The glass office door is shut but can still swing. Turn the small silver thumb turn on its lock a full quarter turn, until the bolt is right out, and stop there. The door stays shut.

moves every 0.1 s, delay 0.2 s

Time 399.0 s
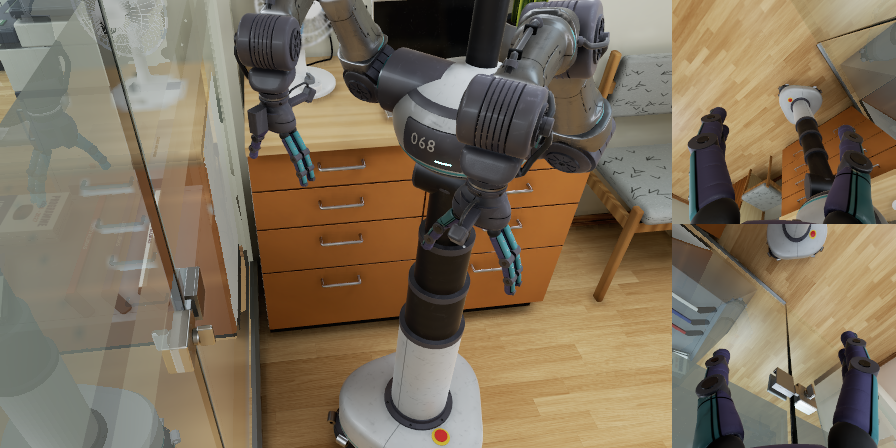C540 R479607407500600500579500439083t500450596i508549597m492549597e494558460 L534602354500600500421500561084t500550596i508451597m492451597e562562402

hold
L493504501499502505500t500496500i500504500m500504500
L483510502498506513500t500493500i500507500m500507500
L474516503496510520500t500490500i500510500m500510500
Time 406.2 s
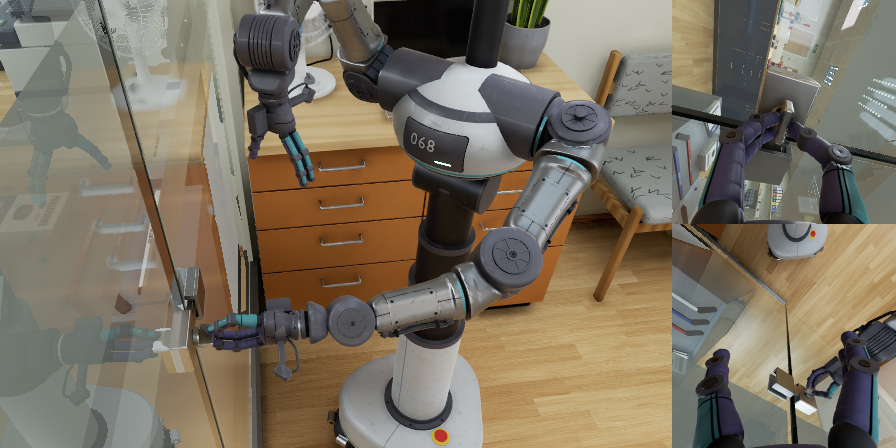C540 R479608407500600500579500439083t500450596i508549597m492549597e494558460 L462639360401499487504402480008t500509595i508492596m492488597e557633382

L543500506t500513501i500487501m500490500
L543499506t500513501i500487501m500489500
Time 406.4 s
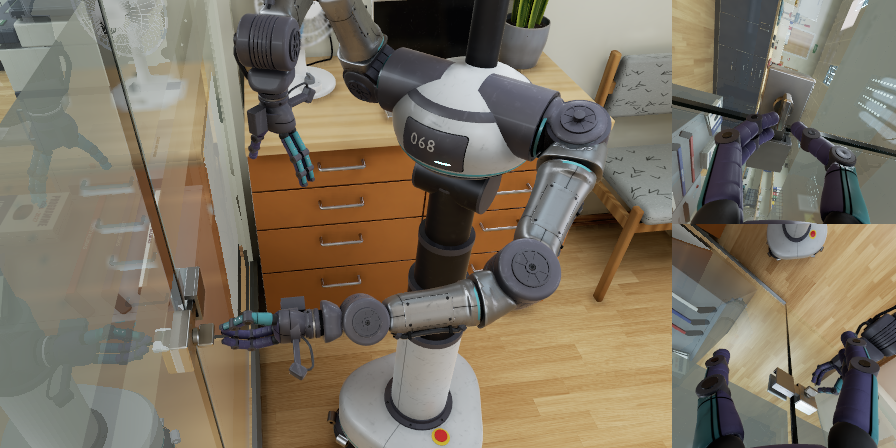C540 R479607407500600500579500439083t500450596i508549597m492549597e494558460 L469639360401499487504402480018t500515595i508487596m492485597e566637379

L536499506t500512500i500488500m500489500
L526500505t500508500
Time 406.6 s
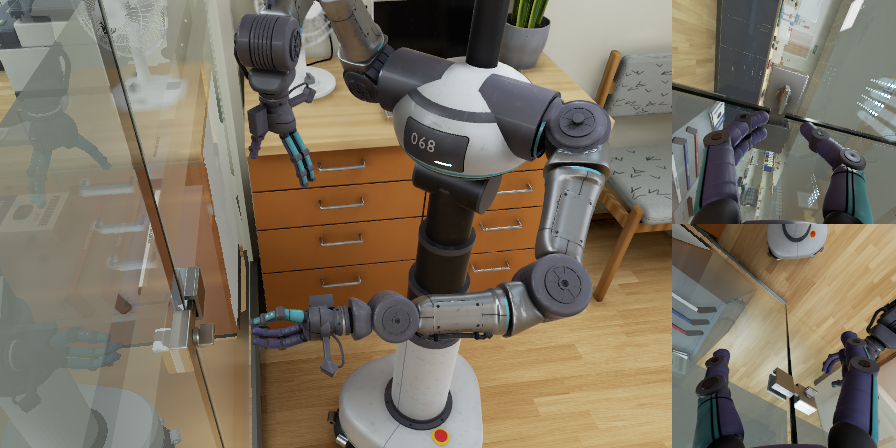C540 R479607407500600500579500439083t500450596i508549597m492549597e494558460 L479639362401499486504402480032t500522596i508479597m492479597e576640377

L513500503i500495500
hold
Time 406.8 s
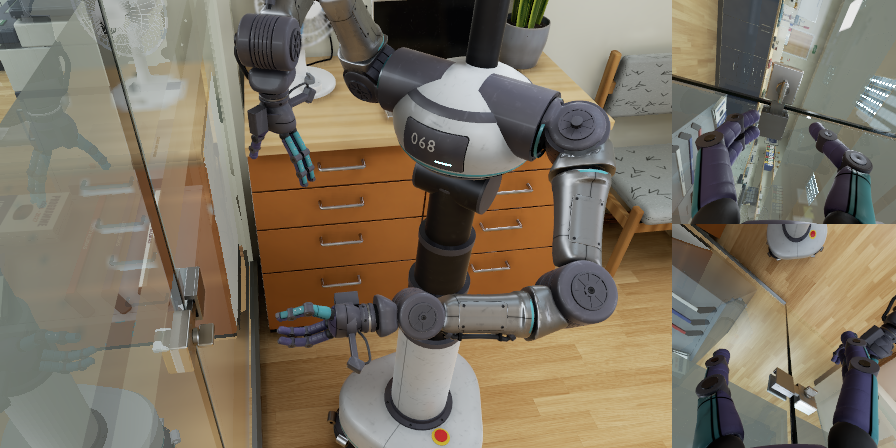C540 R479607407500600500579500439083t500450596i508549597m492549597e494558460 L484639362401499487504402480042t500527596i508474597m492474597e580641377

L500499500
hold
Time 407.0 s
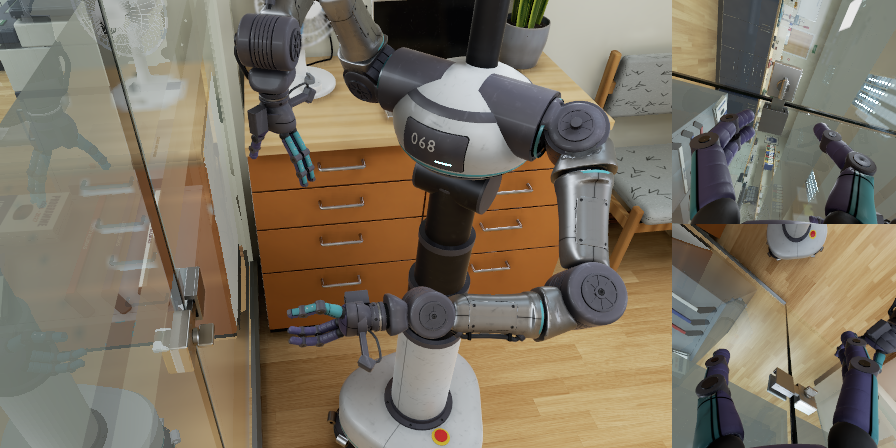C540 R479608407500600500579500439083t500450596i508549597m492549597e494558460 L486639363401499487504402480048t500530596i508471597m492471597e583642377

hold
hold
L500500500
L500500499
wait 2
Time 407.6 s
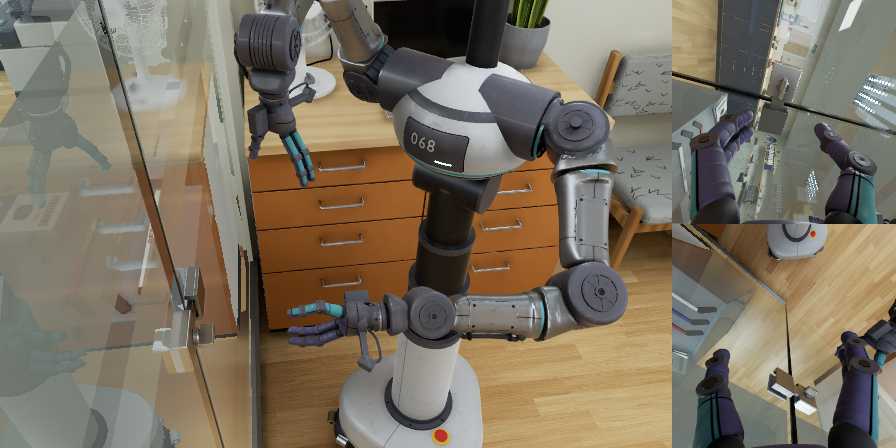C540 R479607407500600500579500439083t500450596i508549597m492549597e494558460 L486639363401499487504402480048t500530596i508471597m492471597e583642377

hold
hold
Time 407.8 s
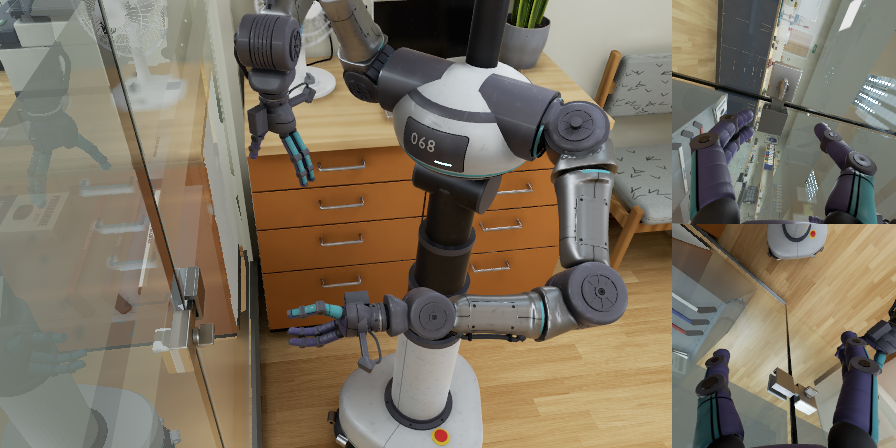C540 R479607407500600500579500439083t500450596i508549597m492549597e494558460 L486639362401499487504402480048t500530596i508471597m492471597e583642377

hold
hold
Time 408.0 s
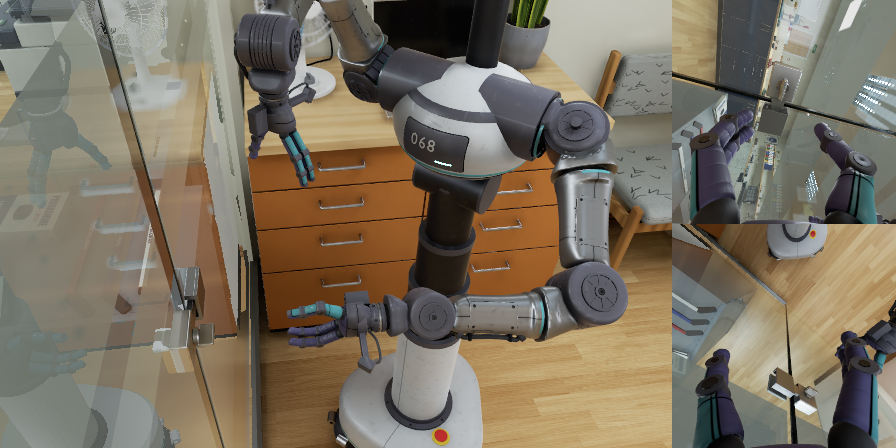C540 R479607407500600500579500439083t500450596i508549597m492549597e494558460 L486639362401499487504402480048t500530596i508471597m492471597e583642377

hold
hold
